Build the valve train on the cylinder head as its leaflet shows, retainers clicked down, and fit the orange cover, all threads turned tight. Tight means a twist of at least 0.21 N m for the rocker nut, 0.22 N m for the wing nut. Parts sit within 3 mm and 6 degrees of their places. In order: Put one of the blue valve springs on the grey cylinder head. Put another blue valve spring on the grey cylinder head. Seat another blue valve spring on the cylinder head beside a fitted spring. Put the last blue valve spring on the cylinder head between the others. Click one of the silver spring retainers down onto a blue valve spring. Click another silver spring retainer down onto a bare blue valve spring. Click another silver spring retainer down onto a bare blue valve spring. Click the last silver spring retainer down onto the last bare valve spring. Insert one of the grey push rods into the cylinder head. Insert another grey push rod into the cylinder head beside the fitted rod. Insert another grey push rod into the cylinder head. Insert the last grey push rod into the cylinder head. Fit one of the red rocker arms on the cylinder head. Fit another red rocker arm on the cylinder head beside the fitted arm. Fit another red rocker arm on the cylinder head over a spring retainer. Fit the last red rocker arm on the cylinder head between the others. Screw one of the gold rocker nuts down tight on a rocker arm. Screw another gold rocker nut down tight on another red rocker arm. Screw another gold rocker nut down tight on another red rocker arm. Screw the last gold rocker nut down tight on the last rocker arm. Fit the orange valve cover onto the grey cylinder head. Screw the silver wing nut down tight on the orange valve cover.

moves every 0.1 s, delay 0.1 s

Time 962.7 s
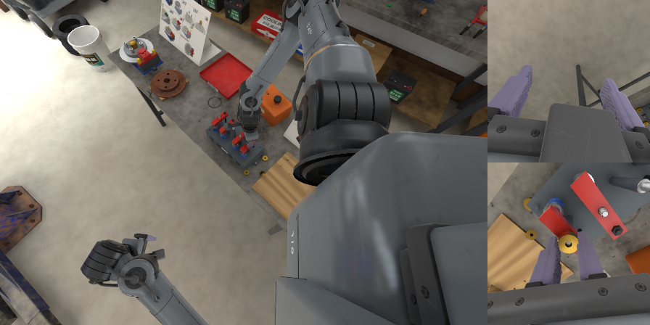C568 R508716364501600500488500599025e541581380 L427685246500600500508500600094e496646191 E415568

R500501500501556500500
R500501500501556500500
R500501500501556500500
R500501500501557500500
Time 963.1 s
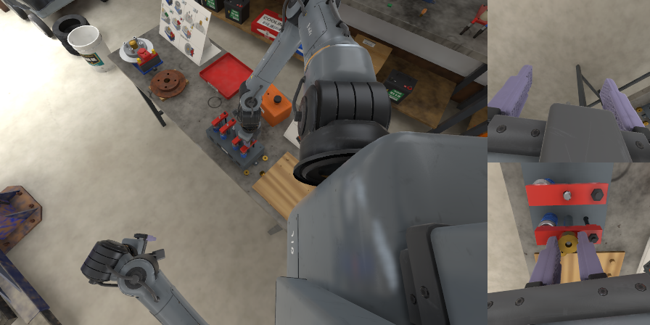C568 R508716363500600500567500575025e542581380 L427685246500600500508500600094e496646191 E415568

R500501500500557500500
R500501501500556500500
R500501501501556500500
R500501501501556499500
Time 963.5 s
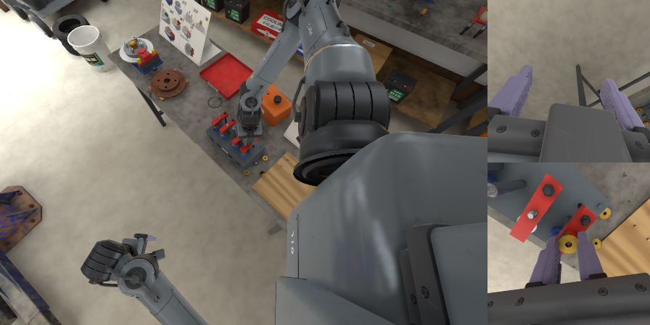C568 R508717363500600500600500498025e542581380 L427685246500600500508500600094e496646191 E415568

R500501501500556499500
R500501501500556500500
R500501501501556500500
R500501501501556500500
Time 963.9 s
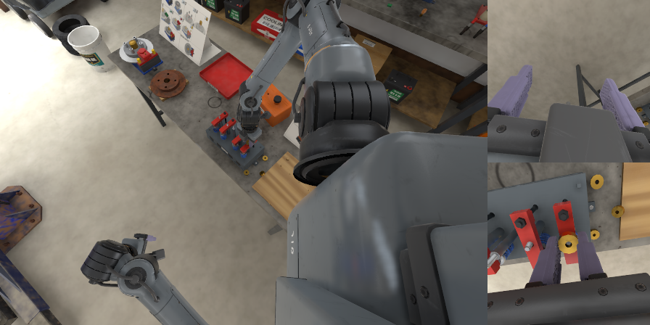C568 R508717364500600500564500423025e542582380 L427685246500600500508500600094e496646191 E415568

R500501501501556500500
R500501501500556500500
R500501501500556500500
R500501501501557500500
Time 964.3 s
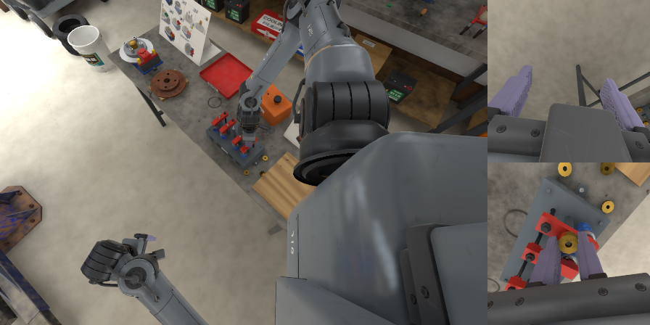C568 R508717364500600500484500401025e542582380 L427685246500600500508500600094e496646191 E415568

R500501501501556500500
R500501501500556500500
R500501501500552500500
R500501501501533500500
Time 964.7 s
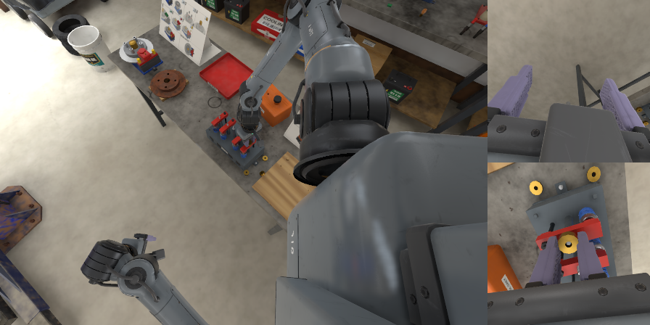C568 R508717364500600500415500448025e542582380 L427685246500600500508500600094e496646191 E415568

hold
R500501501500502500500
hold
hold
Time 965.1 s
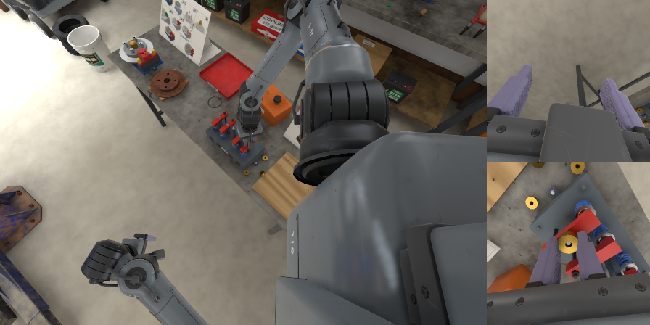C568 R508717364500600500403500475025e542582380 L427685246500600500508500600094e496646191 E415568

R500500500
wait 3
R500500500500500500510
R500500500500500500507
hold
hold
R500500500500498500500
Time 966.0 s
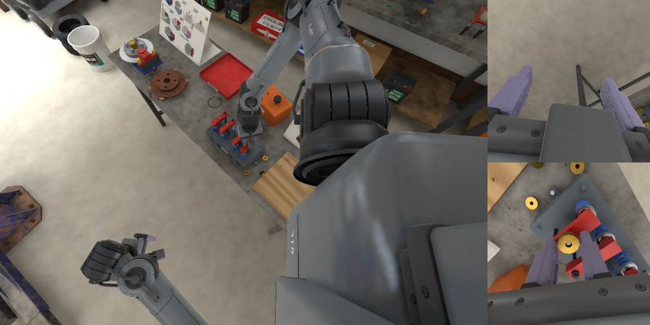C568 R508717364500600500403500475035e542582380 L427684246500600500508500600094e496646191 E415568

R500500500500481500500
R500499500500459500500
R500499500500447500500
R500500500500445500500
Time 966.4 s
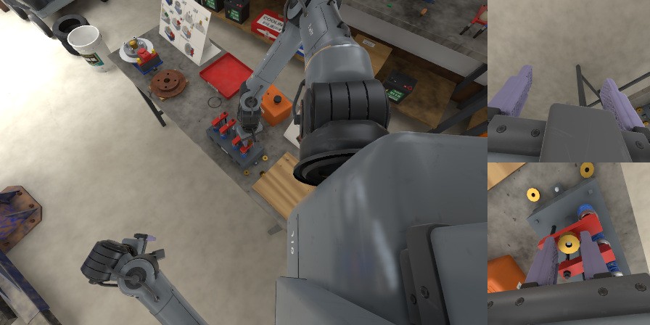C568 R508717364500600500416500446032e542582380 L427685246500600500508500600094e496646191 E415568

R500500500500445500500
R500500500500445500500
R500500500500445500500
R500500500500445500500
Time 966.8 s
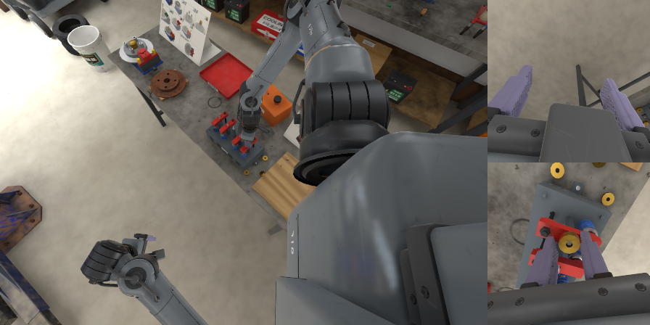C568 R508716364500600500486500401032e542581380 L427685246500600500508500600094e496646191 E415568

R500500500500445500500
R500500500500445500500
R500500500499444500500
R500500500499444500500
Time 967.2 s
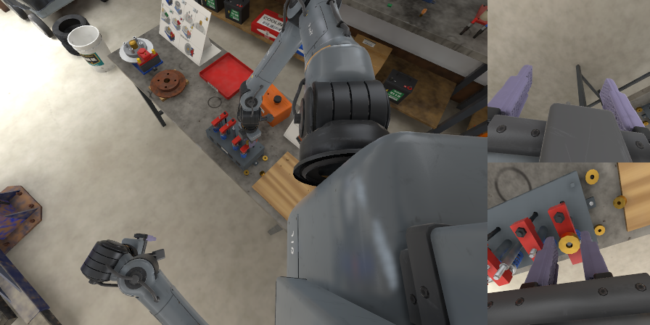C568 R508716364500600500565500424032e542581380 L427685246500600500508500600094e496646191 E415568

R500500500500445500500
R500500500500445500500
R500500500500445500500
R500500500500445500500
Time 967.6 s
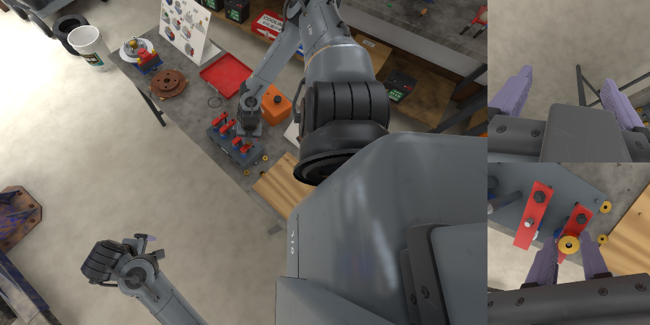C568 R508716364500600500600500501032e542581380 L427685246500600500508500600094e496646191 E415568

R500500499500445500500
R500500500500445500500
R500500500499445500500
R500500500499444500500
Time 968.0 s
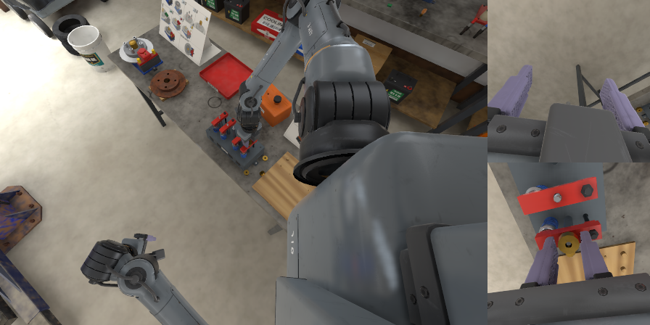C568 R508716364501600500566499576032e542581380 L427685246500600500508500600094e496646191 E415568

R500501500500444500500
R500502500500446500500
R500501500499465500500
R500500501500487500500
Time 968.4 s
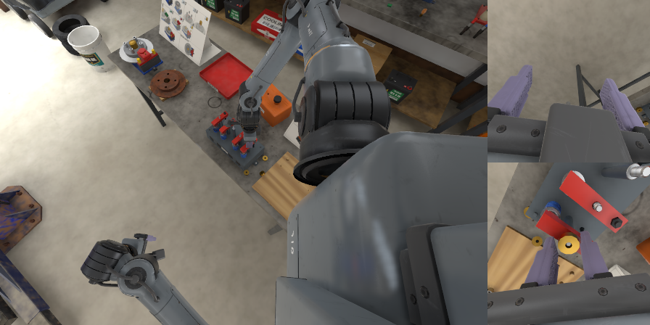C568 R508717364501600500486500599032e542582380 L427685246500600500508500600094e496646191 E415568

hold
hold
R500500499500500500468
hold
R500500500
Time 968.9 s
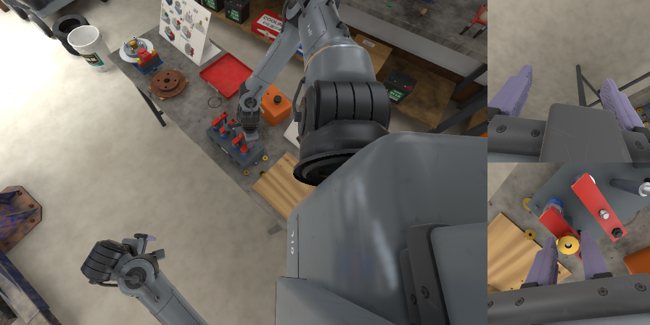C568 R508717364501600500474500597032e542582380 L427685246500600500508500600094e496646191 E415568

hold
hold
hold
R500500501500502500500
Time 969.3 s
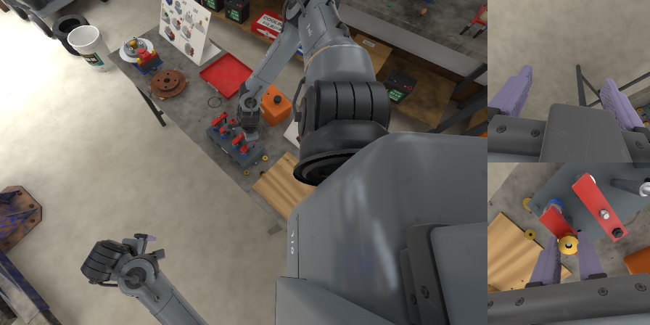C568 R508717364501600500474500597025e542582380 L427685246500600500508500600094e496646191 E415568

R500500501500520500500
R500500501500542500500
R500500501500552500500
R500500501501555500500
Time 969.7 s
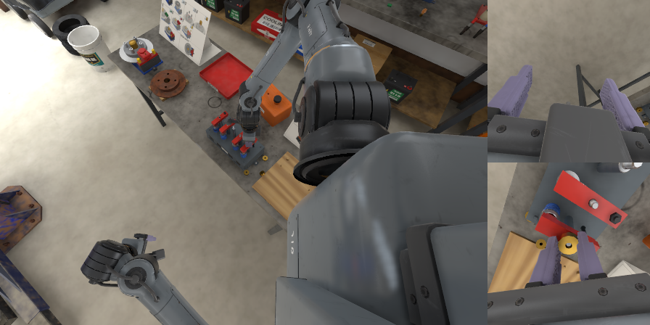C568 R508717364501600500517500599025e542582380 L427685246500600500508500600094e496646191 E415568

R500500501501555500500
R500500501501555500500
R500500501501555500500
R500500501501555500500
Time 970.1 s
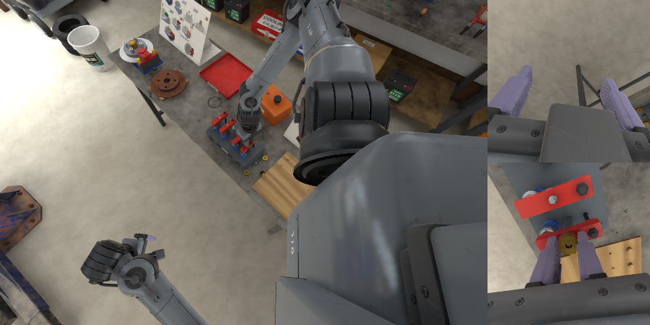C568 R508717364500600500585500552025e542582380 L427685246500600500508500600094e496646191 E415568

R500500501501556500500
R500500501501556499500
R500500501501555499500
R500500501501555500500
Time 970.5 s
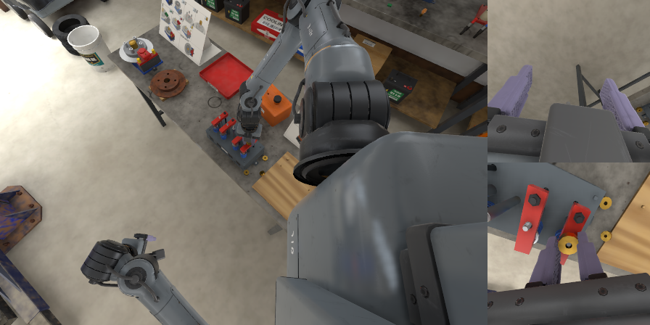C568 R508717364500600500595500469025e542582380 L427685246500600500508500600094e496646191 E415568

R500500501500555500500
R500500501500555500500
R500500501501555500500
R500500501501555500500
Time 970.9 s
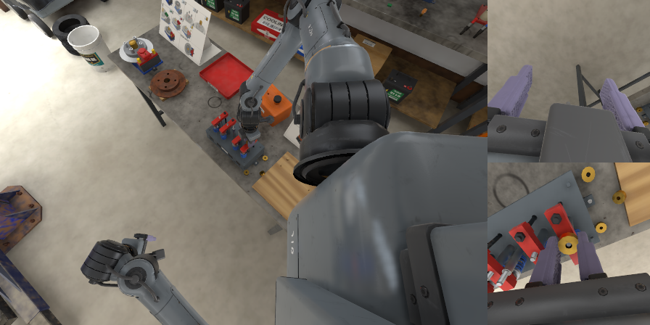C568 R508717364500600500540500408025e542582380 L427685246500600500508500600094e496646191 E415568

R500500501501555500500
R500500501501556500500
R500500501501556500500
R500500501501555500500
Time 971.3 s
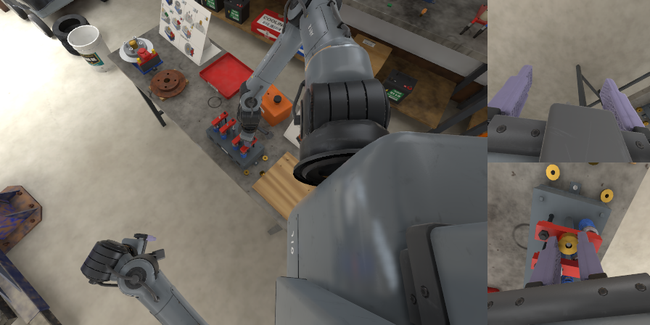C568 R508717364500600500456500410025e543582380 L427685246500600500508500600094e496646191 E415568

R500500501501555500500
R500500501501554499500
R500500501500536499500
R500500501500513500500
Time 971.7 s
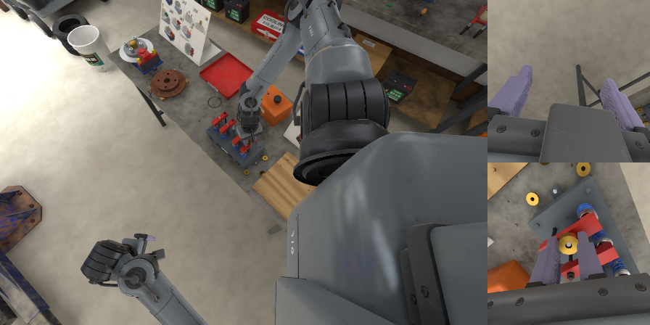C568 R508717364501600500405500469025e543583380 L427685246500600500508500600094e496646191 E415568

hold
hold
R500500501501500500510
R500500501501500500507
hold
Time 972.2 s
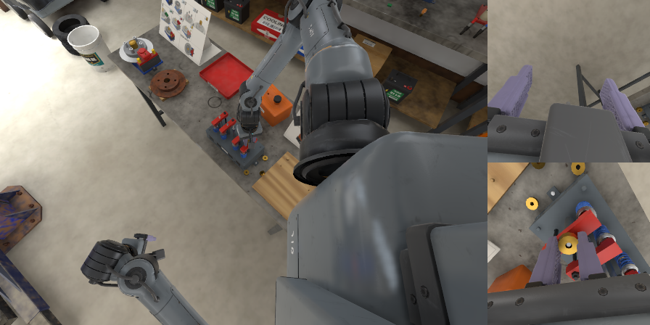C568 R508717364501600500403501474025e543583380 L427685246500600500508500600094e496646191 E415568

hold
R500500499500491500500
R500499499499469500500
R500498500499451500500
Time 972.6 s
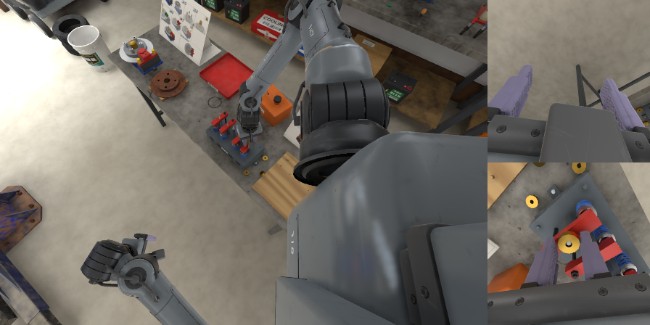C568 R508717364501600500405501469032e543583380 L427685246500600500508500600094e496646191 E415568

R500499500500445500500
R500500499500445500500
R500500499499445500500
R500500500499444500500
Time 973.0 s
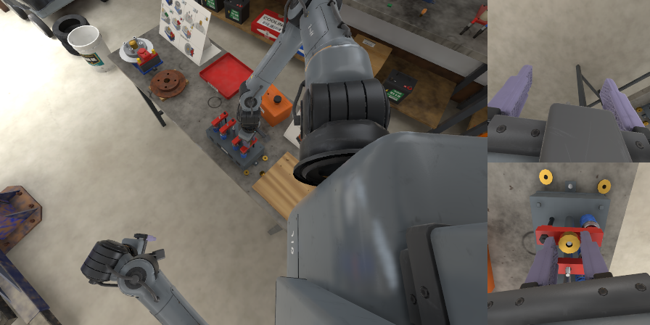C568 R508717364501600500456500410032e543582380 L427685246500600500508500600094e496646191 E415568

R500500501500445500500
R500500500500445500500
R500500500500445500500
R500500500500445500500
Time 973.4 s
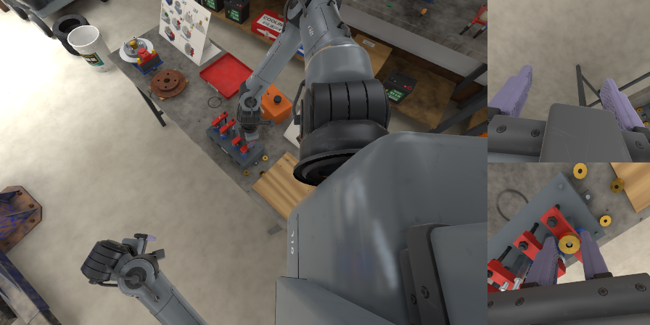C568 R508717364501600500539500408032e542582380 L427685246500600500508500600094e496646191 E415568

R500500500499445500500
R500500500499444500500
R500500500500444500500
R500500500500445500500
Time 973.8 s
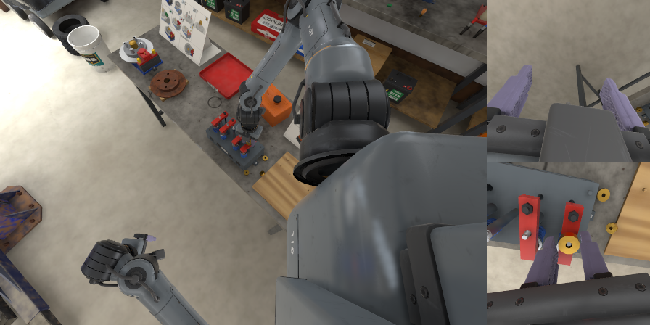C568 R508717364501600500595499469032e542582380 L427685246500600500508500600094e496646191 E415568

R500500500499445500500
R500500500499445500500
R500500500500444501500
R500500500500444501500
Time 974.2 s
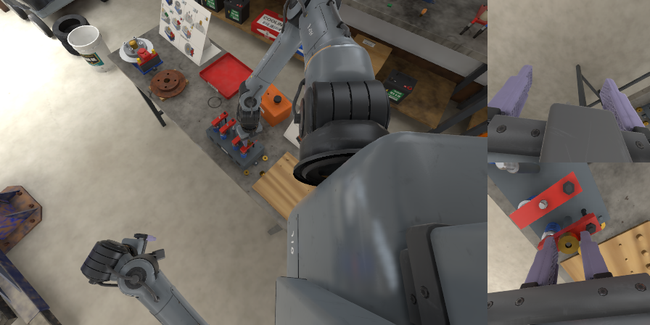C568 R508717364501600500586499552032e542582380 L427685246500600500508500600094e496646191 E415568

R500500500500445500500
R500500500499445500500
R500501500499445500500
R500501501500454500500
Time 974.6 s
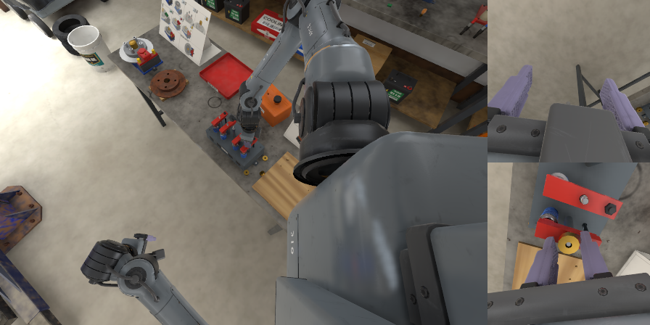C568 R508717364500600500517500599032e542582380 L427685246500600500508500600094e496646191 E415568

R500501500500476500500
R500501500500493500500
hold
hold
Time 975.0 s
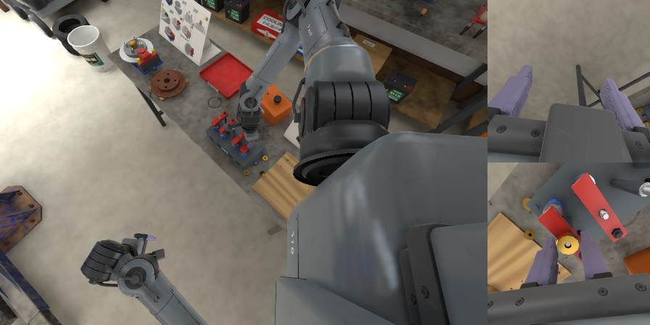C568 R508717364500600500474500596032e542582380 L427685246500600500508500600094e496646191 E415568

R500500500500500500468
hold
hold
hold
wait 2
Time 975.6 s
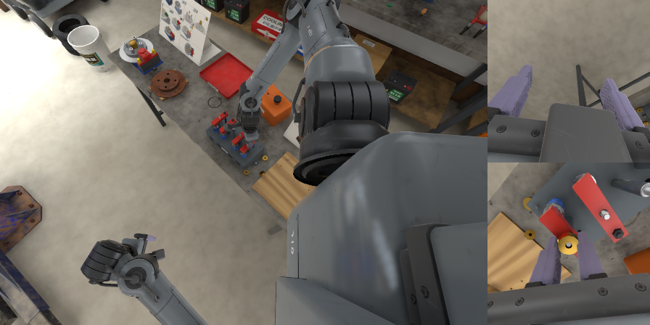C568 R508717364501600500474500596025e542582380 L427685246500600500508500600094e496646191 E415568

R500500501500509500500
R500500501500531500500
R500500501501549500500
R500500501501555500500
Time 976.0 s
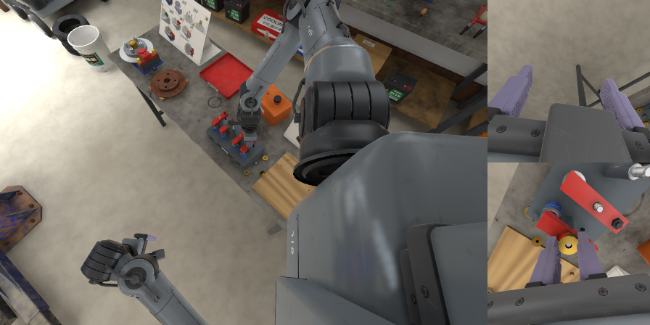C568 R508717364500600500506500600025e542582380 L427685246500600500508500600094e496646191 E415568

R500500501501555500500
R500500501501555500500
R500500501501555499500
R500500501501556499500
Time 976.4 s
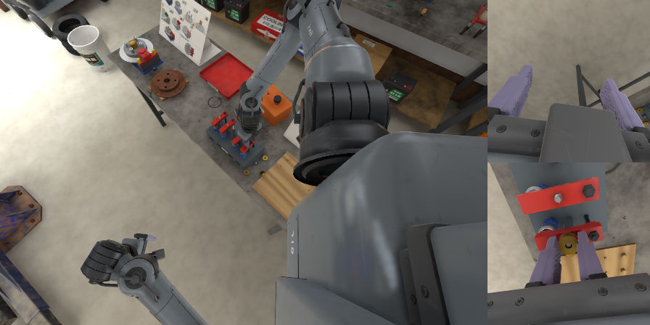C568 R508717364500600500579500561025e542582380 L427685246500600500508500600094e496646191 E415568

R500500501501556500500
R500500501501555500500
R500500501501555499500
R500500501501556499500
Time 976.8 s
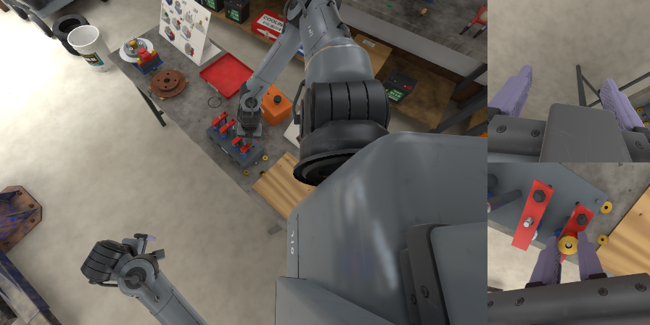C568 R508717364500600500598500480025e542582380 L427685246500600500508500600094e496646191 E415568

R500500501500556500500
R500500501500555500500
R500500501501555500500
R500500501501556499500
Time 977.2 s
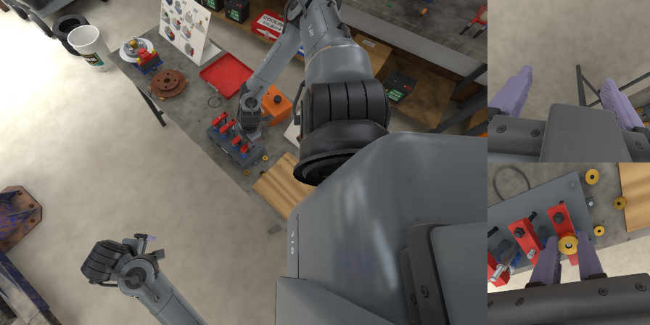C568 R508717364500600500549500413025e543583380 L427685246500600500508500600094e496646191 E415568

R501500501500555499500
R500500501500555500500
R500500501501556500500
R500500501501556500500
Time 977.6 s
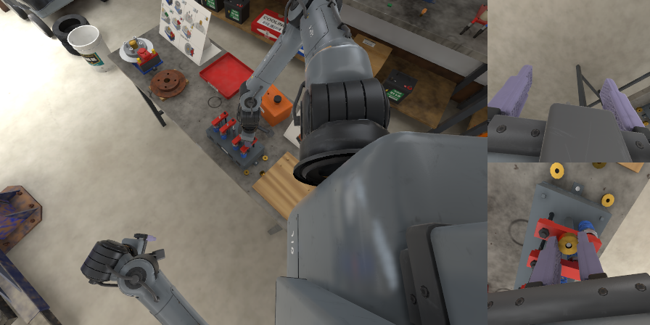C568 R508717364501600500466500406025e543583380 L427685246500600500508500600094e496646191 E415568

R500500501501555500500
R500500501501555500500
R500500501501547500500
R500500501501525499500
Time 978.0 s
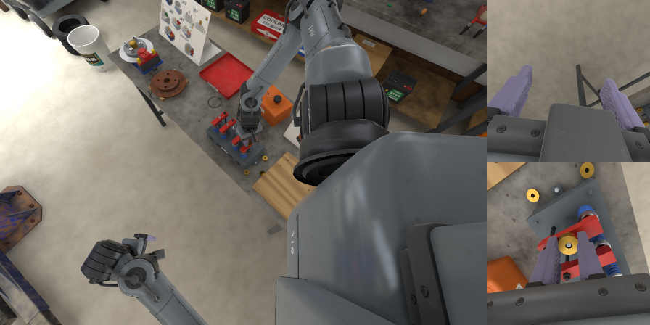C568 R508718364500600500407500462025e543583380 L427685246500600500508500600094e496646191 E415568

hold
hold
R500499501500500500510
R500499501500500500507
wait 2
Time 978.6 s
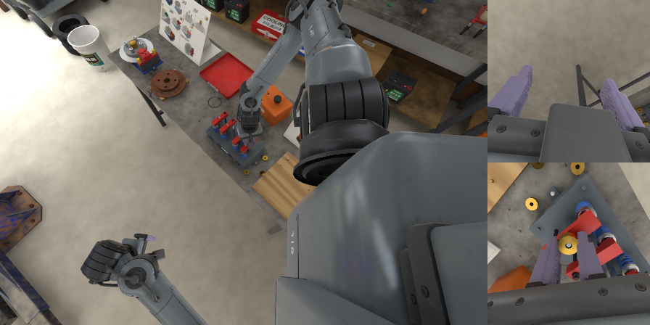C568 R508718364500600500403500475025e543583380 L427685246500600500508500600094e496646191 E415568

hold
R500500499
R500501499500498500500
R500500499500481500500
